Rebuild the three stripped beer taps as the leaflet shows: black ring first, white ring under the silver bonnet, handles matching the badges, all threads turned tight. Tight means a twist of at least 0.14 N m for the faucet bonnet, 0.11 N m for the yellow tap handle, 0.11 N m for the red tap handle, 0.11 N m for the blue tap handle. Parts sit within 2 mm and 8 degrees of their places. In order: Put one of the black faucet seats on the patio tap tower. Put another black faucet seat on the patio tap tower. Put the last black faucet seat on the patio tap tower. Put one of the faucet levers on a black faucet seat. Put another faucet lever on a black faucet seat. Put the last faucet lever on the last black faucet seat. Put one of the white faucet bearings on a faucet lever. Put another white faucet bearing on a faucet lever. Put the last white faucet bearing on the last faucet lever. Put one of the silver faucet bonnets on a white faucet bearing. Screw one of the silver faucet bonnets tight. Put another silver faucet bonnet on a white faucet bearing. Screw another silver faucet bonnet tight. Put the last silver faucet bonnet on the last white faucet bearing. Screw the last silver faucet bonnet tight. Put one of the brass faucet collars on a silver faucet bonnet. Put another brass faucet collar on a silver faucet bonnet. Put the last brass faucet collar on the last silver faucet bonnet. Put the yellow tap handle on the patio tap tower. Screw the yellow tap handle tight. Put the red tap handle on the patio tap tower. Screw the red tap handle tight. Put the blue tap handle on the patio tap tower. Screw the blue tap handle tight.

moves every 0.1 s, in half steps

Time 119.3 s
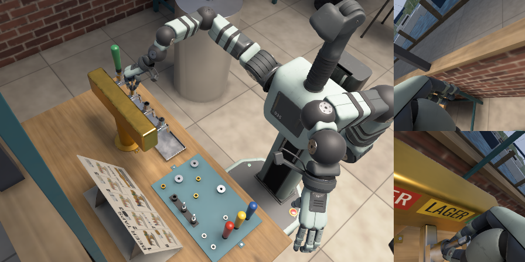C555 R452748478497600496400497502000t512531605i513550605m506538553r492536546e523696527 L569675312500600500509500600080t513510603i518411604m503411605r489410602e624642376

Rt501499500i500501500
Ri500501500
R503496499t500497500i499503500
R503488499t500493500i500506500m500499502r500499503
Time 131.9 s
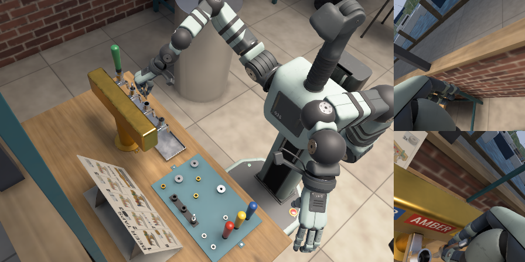C555 R467734459501600499401501488001t513529605i514546606m505538553r492536547e526673517 L569675312500600500509500600080t513510603i518411604m503411605r489410602e624641376

R504498500m500499502r500499502
Rm500499503
Rr500499502
hold
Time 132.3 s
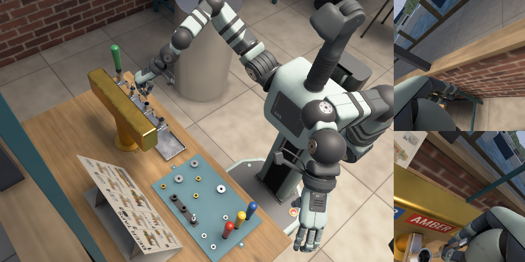C555 R467734459501600499401501488000t513529604i514546606m505537556r492535550e526673517 L569675312500600500509500600080t513510603i518411604m503411605r489410602e624641376

R504498497
R506498496
hold
hold
hold
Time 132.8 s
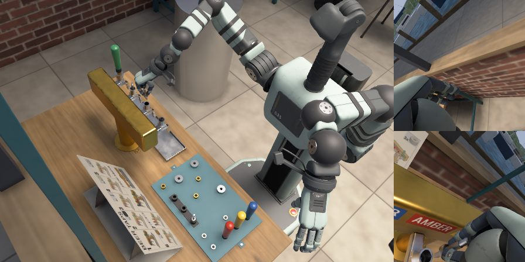C555 R467734459501600499401501488000t513529604i514546606m505537556r492535550e526673517 L569675312500600500509500600080t513510603i518411604m503411605r489410602e624641376

R503502499499500502500
R504510500496500503500
R506520501493500505500
R504526500492500507500
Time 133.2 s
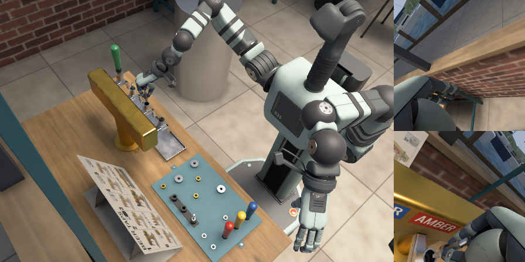C555 R467738459498600495401498488000t513529604i514546606m505537556r492535550e526676519 L569675312500600500509500600080t513510603i518411604m503411605r489410602e624641376

R504524500
R503518499
R503510499
hold
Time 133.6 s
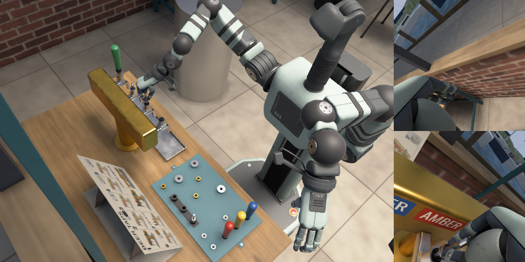C555 R467742458497600494401497489000t513529604i514546606m505537556r492535550e525678520 L569675312500600500509500600080t513510603i518411604m503411605r489410602e624641376

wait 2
R503500499
R503504499
R502506501
R502506501
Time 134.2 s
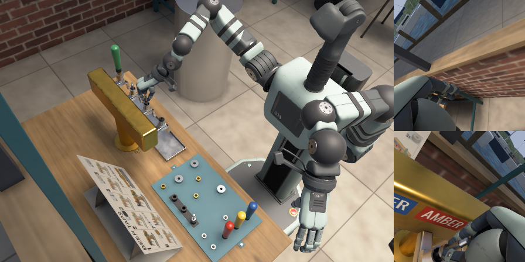C555 R467743459497600494401497489000t513529604i514546606m505537556r492535550e525679520 L569675312500600500509500600080t513510603i518411604m503411605r489410602e624641376

R503506499
R504506500
R504504500
R503504499
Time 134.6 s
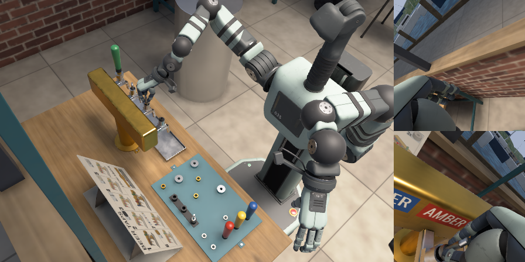C555 R467744459497600494401497489000t513529604i514546606m505537556r492535550e525679520 L569675312500600500509500600080t513510603i518411604m503411605r489410602e624641376

R503506499
R503506499
R504506500
R504506502
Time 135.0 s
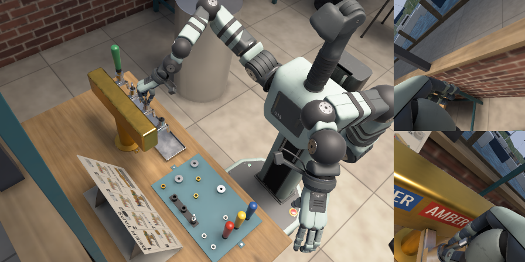C555 R467746459497600494401497489000t513529604i514546606m505537556r492535550e524680520 L569675312500600500509500600080t513510603i518411604m503411605r489410602e624641376

R502506501
R503504499
hold
hold
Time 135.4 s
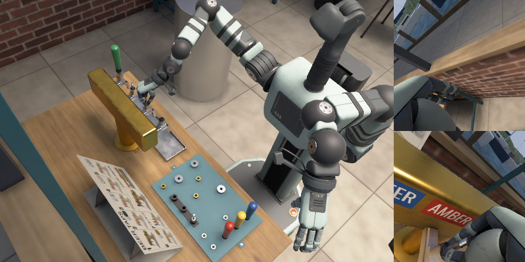C555 R467747459497600494401497489000t513529604i514546606m505537556r492535550e524681520 L569675312500600500509500600080t513510603i518411604m503411605r489410602e624641376

Rt500504499i500496499m500500501
Rt500501500i500499500
Rt500499500i500500499m500500499
Ri500500499m500500499
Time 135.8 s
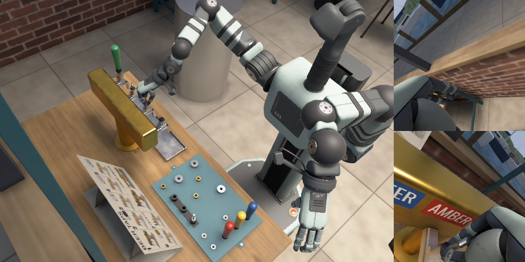C555 R467747459497600494401497489001t513528604i514547606m505537557r492535550e524681520 L569675312500600500509500600080t513510603i518411604m503411605r489410602e624641376

Rt500499500i500501500
Rt500499500
R504490500t500497500i500503500
R504482500501500498500t500494500i499508500m500500502r500500502
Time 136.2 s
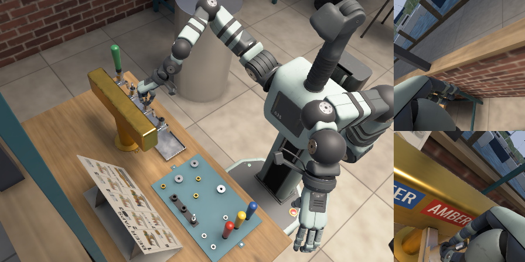C555 R468747459497600494401497489004t513526605i514548606m505537556r492535550e524680520 L569675312500600500509500600080t513510603i518411604m503411605r489410602e624641376

R504468500504500495500t500493500i499510500m500499503r500499503
R504460500507500495500t500495500i499507500m500499503r500499504
R504466500506500496500t500498500m500499503
R504476500504500497500t500501500m500500502r500500502
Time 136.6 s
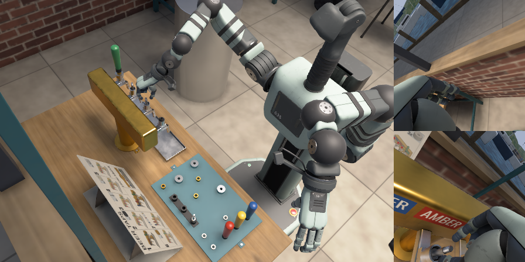C555 R468740459501600498401501488014t513520605i513557606m505536559r492533554e525675518 L569675312500600500509500600080t513510603i518411604m503411605r489410602e624641376

R502486501t500501500m500500502
R502494501r500500501
Rm500500502
Rm500501501
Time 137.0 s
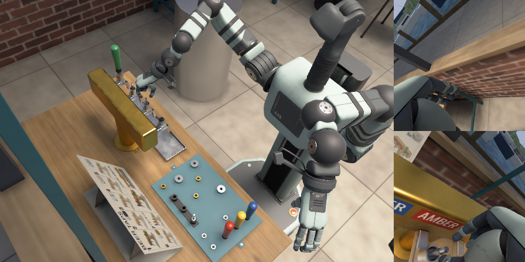C555 R468738459502600498401501488013t513521605i513558606m505536562r492534555e526674517 L569675312500600500509500600080t513510603i518411604m503411605r489410602e624641376

R504496500m500501501
R504486500
R509476495502498501500t500502500i500498500
R532484475500490500500
